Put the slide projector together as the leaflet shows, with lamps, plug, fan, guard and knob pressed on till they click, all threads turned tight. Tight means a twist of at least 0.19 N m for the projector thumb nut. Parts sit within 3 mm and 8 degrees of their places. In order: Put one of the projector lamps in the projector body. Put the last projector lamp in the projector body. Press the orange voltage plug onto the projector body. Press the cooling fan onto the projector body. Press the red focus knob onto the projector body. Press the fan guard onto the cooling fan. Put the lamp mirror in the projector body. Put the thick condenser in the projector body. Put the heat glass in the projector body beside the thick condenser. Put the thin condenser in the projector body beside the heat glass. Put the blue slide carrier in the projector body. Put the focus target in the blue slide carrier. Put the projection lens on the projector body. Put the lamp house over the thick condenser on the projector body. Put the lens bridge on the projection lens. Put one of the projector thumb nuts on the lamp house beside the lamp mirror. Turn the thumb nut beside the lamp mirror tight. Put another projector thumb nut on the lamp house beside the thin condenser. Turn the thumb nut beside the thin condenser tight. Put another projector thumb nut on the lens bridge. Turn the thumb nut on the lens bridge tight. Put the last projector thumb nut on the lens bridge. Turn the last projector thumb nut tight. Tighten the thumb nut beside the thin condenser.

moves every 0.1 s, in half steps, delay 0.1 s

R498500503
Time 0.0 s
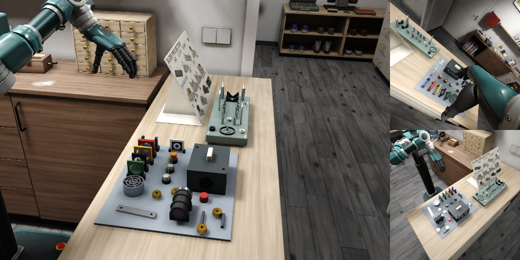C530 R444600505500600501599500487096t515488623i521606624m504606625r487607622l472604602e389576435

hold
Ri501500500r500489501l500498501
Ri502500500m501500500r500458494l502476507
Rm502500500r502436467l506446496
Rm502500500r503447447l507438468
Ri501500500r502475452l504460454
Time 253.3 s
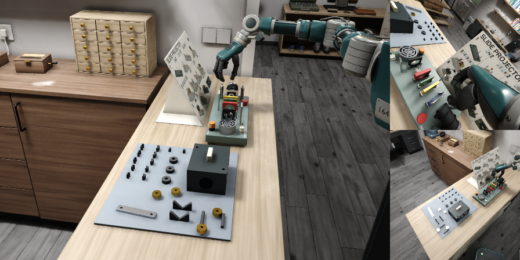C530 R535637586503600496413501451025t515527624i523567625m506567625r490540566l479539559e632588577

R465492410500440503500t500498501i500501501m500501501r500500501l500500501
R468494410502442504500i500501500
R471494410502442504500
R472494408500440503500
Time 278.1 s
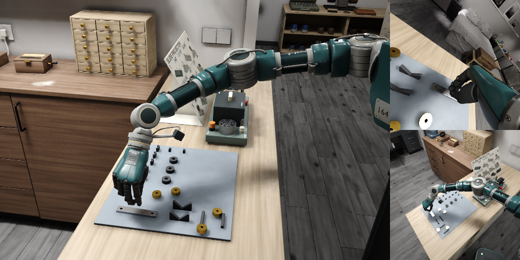C530 R467666439499600496472496404000t515543624i524550625m507550625r490540564l479539558e539596504

Rt500472504i500534504m498486473
Rt498459502i494547500m500490458r500500501l500500501
Rt498460500i494538498m501500461r500500502
Rt501469496i495525495m501505479l500500502
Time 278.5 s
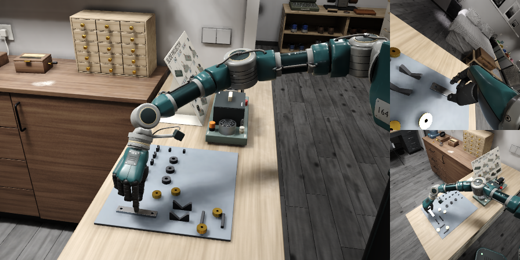C530 R467666439499600496472496404044t514507627i520594628m506539584r491540565l479539559e539596504

Rt501481496i495512496m501503493l500500501
Rt501489497m500502497
hold
hold
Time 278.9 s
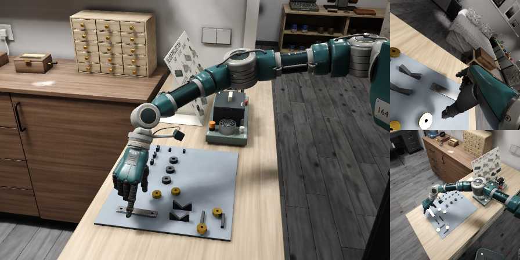C530 R467666439499600496472496404069t515489623i515603625m506543576r490540566l479539560e539596504

R503500500503496500500t500506501i500498500
R503502500503492500500t500512502i500493501
R504504498503490500500t500515500i500488500
R502504497504492501500t500513495i500493499
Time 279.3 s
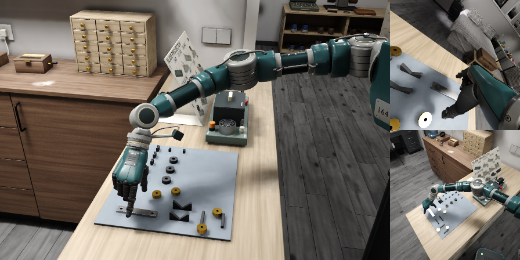C530 R466667439499600498477498403055t515498625i515594627m506543575r490540566l479539560e539597501

R502502497504494501500t500511490
R503500500503496500500t501512484i500495491
Rt501510486i501489483
Rt501512491i501489483
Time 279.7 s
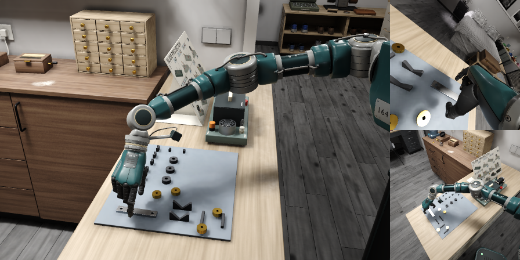C530 R466668439500600500480500402037t516512612i515586622m506543575r490540566l479539560e538597498

Rt500510496i501491489
Rt500505499i501491497
Rt500503500i500496500
Ri500496500
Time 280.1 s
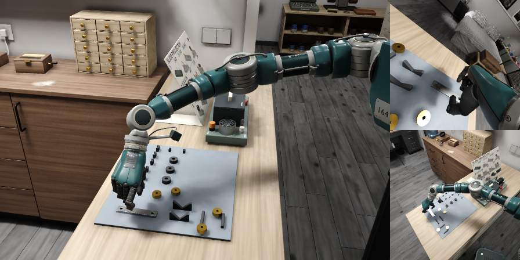C530 R466668439500600500480500402020t516522606i517572608m506543575r490540566l479539560e538597498

hold
hold
Rt500498500i500497500m500500499
Rt500501499i501495499m500500498r500500498l500500498
R504498501t500499500i500499500m500500499r499500500l501500500
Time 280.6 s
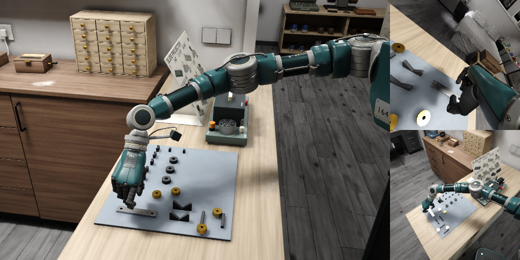C530 R466668439500600500480500402017t517523606i517568607m506543573r490540565l479539559e538597498

Rt500501500i500502500m500500501l500500501
Rm500500501r500500501l500500501
hold
hold
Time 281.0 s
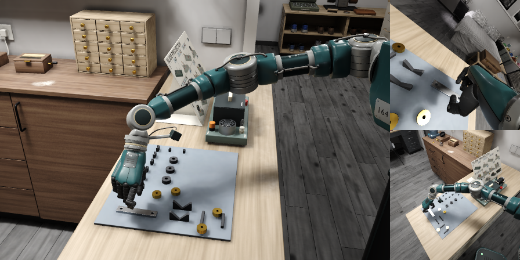C530 R466668439500600500480500402018t517524606i517570608m506543574r490540566l479539560e538597499

R506516499
R506534499
R506544499
R506540499
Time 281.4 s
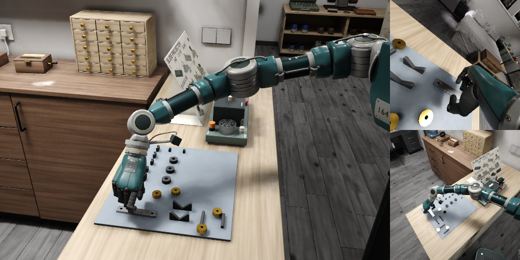C530 R466674439500600500480500402018t517524606i517570608m506543574r490540566l479539560e539601496

R506530499
R506516499
R506508499
hold
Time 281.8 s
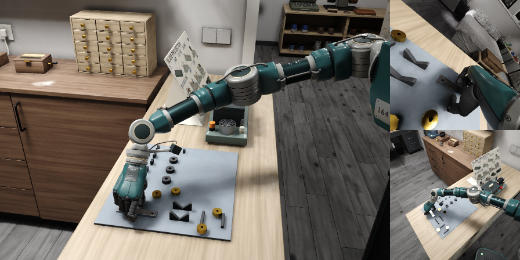C530 R466679439500600499480499402018t517524606i517570607m506543574r490540566l479539560e540604493

hold
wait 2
Rt501505500i500495500
hold
hold
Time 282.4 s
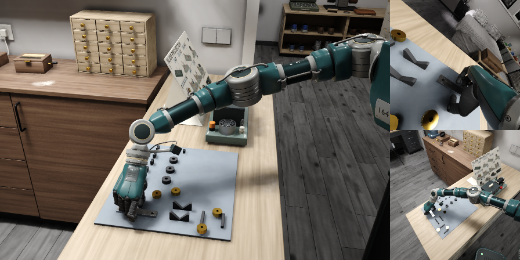C530 R466679439500600500480500402015t517525606i517568607m506543574r490540566l479539560e540604492

Ri500496501
Ri500496501
Rt500501501i500496501
Rt500502500i501495500
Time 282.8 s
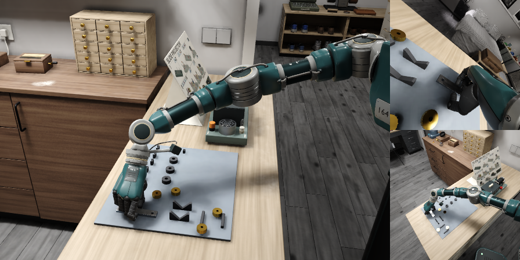C530 R466679439500600499480499402010t518529606i518564608m506543574r490540566l479539560e540604492

Rt500503500i501495500
Rt500502500i500499500
Rt500501499i500499499m500500499
Rt500504498i500496498m500500497r500500497l501500497
hold
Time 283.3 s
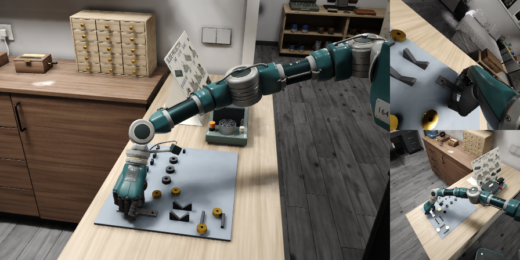C530 R466679439500600500480499402007t517531606i518562607m506543572r490540564l479539558e540604492

Rm500500497
Rm500500497r500500497l501500497
hold
Rm500500497r500500497
Rm500500497r500500497l500500498
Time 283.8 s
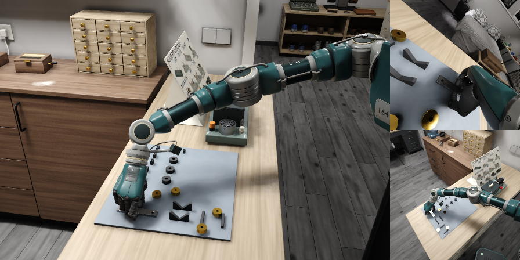C530 R466679439500600499480499402007t517531606i518562607m506543569r491540561l480539555e540604492

hold
R506496499m500500497r499501497l500501498
R506490499
R506484499
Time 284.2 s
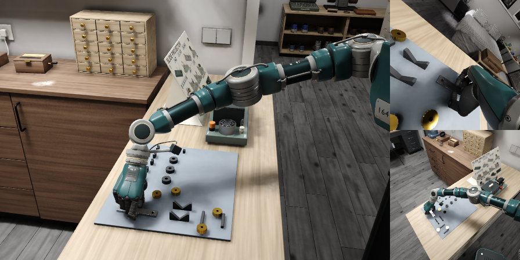C530 R466678439500600500480500402007t517531606i518562608m506543565r490540558l479540552e540604493

R504478501i501495498m500501498r500501499l500501499
R506478502
R506478499
R506478499m500501499r500501499l500501499
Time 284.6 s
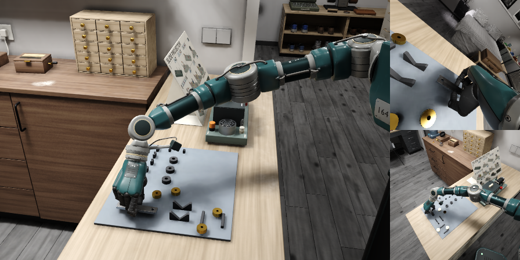C530 R466675439500600500480500402007t518531606i518562608m506544563r490541557l479541552e539602496

R506478499
R506478499
R504482498
hold
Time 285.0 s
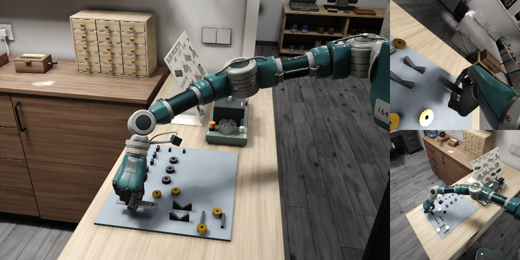C530 R466671439500600500480500402008t518531606i518562608m506545562r490542556l478542551e539599498

hold
hold
R506498499
R506490499
R507476500e494484501
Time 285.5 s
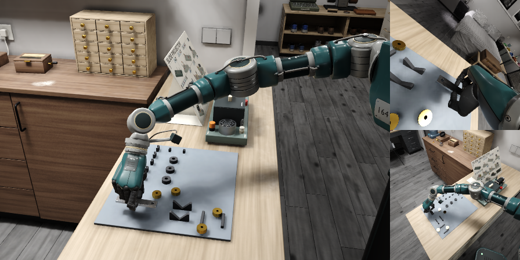C530 R466670439500600500480500402008t518531606i518562608m506545562r490542556l478542551e539599498

R518464509500498500500e499472532
R537464524
R556466543500496500500
R569464558500494500500
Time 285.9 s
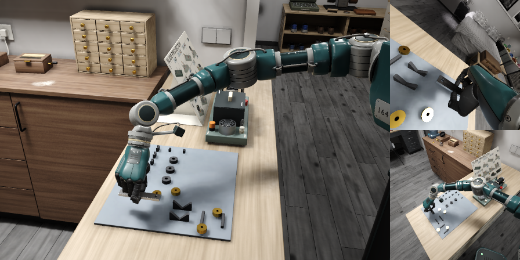C530 R473663444499600500482500402008t518531606i518562608m506545562r490542556l478542551e540592512

R565466573500494500500
R543466586500494500500e533478586
R515470592500494497500e526484558
R493478588500494497500
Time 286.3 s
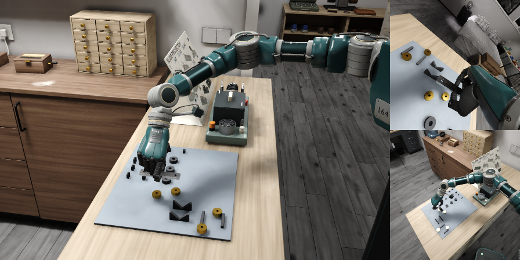C530 R482657459499600500485500401008t518531606i518562608m506545562r490542556l478542551e547587532

R487494573501496498500
R490516550
R495524526500498500500
R501522508
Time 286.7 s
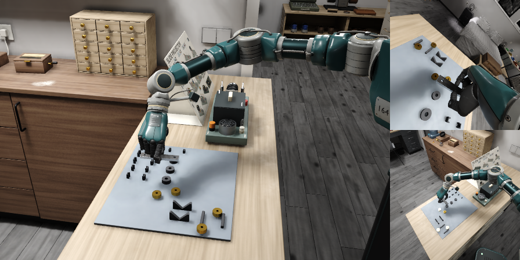C530 R479657473500600500488500401008t518531606i518562608m506545562r490542556l478542551e548589535

R503514500
R502506497
hold
hold
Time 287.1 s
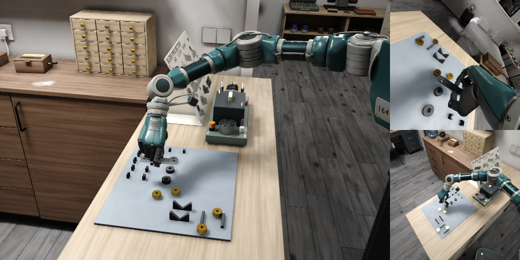C530 R479660473500600500488500401008t518531606i518562608m506545562r490542556l478542551e548590534

hold
B501500495
B502499482
B504498464
B506497448
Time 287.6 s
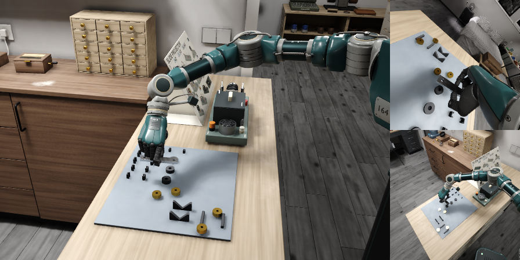C530 R479660479500600500485500401008t518531606i518562608m506545562r490542556l478542551e551590539

B507496440
B507496440
B507497448
B505498462
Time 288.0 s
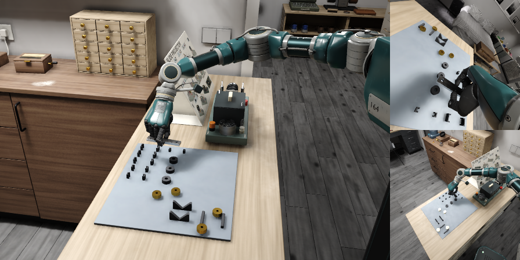C530 R482660512500600499466499406008t518531606i518562608m506545562r490542556l478542551e563590556

R504498495 B502499481
hold
hold
hold
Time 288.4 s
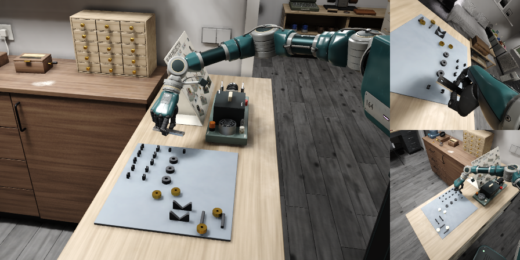C530 R483660518500600499463499407008t518531606i518562608m506545562r490542556l478542551e566590559

hold
hold
R509482504
R520464513500498500500
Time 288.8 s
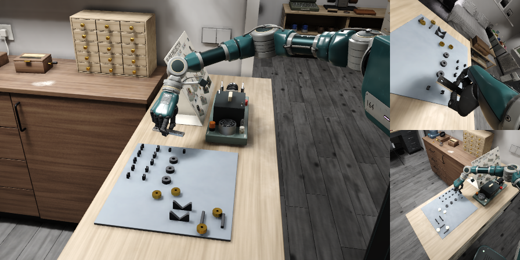C530 R484660518500600500463500407008t518531606i518562608m506545562r490542556l478542551e567590559

R538456529
R556460545500496500500
R571464559500494500500
R576466566500494500500
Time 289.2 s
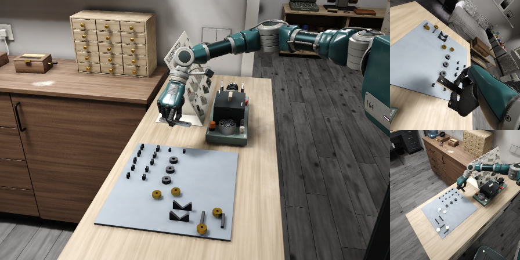C530 R494651527499600500466500406008t518531606i518562608m506545562r490542556l478542551e577586569

R577468567500494500500
R576470568501494498500
R575472570501494498500
R573476573498494499500
